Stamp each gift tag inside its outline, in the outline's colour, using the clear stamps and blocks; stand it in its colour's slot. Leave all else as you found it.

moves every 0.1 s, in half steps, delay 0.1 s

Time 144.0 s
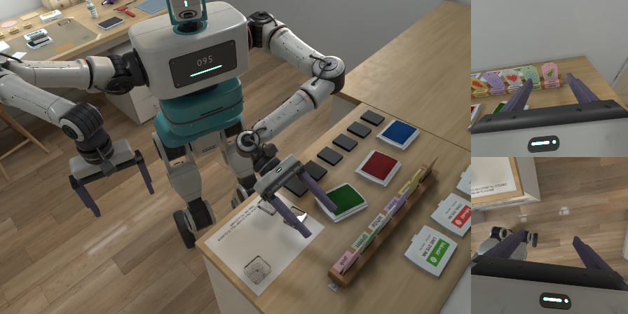C546 R414670374500600500411500455128e349595411 L536679359564539434428500431090e551635448

L500500500
hold
hold
hold
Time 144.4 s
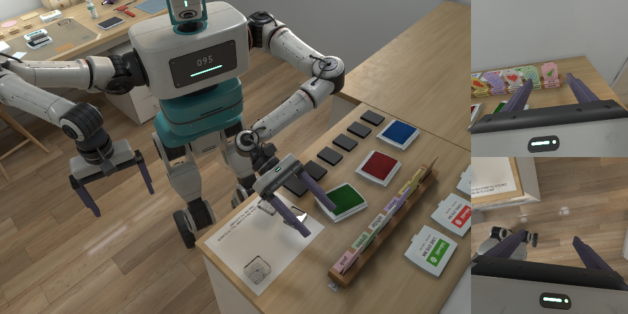C546 R414670374500600500411500455128e349595411 L536679359564539434428500430090e551635448

hold
hold
hold
hold
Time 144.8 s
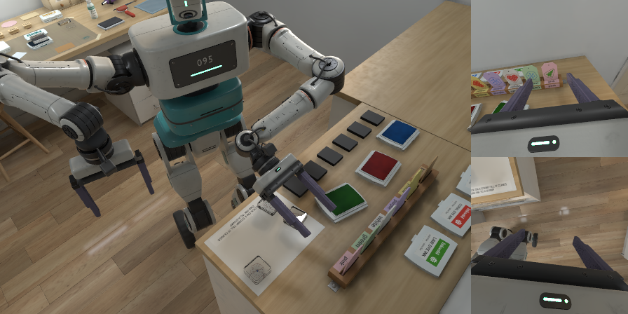C546 R414670374500600500411500455128e349595411 L536679359564539434428500430090e551635448

done
